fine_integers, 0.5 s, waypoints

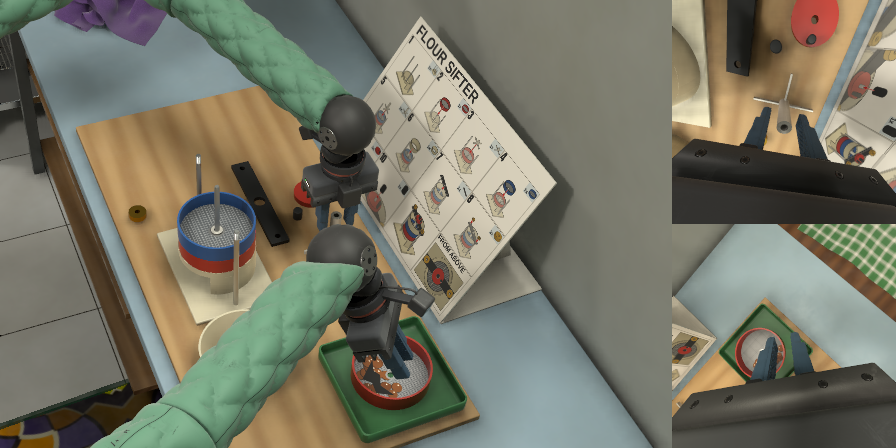R 958 -34 158, 46 -9 -88, -19 -98 0, 20. L 873 299 74, 0 0 -100, 91 41 0, 36. Base. Camera 779 -906 1369, 5 68 -73, 100 0 7
95796,-3384,15779,29873,-2860,7505,2029,87326,29854,7395,-17036,-26374,-36,3618,0,0,0

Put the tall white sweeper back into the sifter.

95808,-3393,15770,29881,-2867,7520,2029,87329,29772,8797,-17029,-26361,-56,18,0,2,0
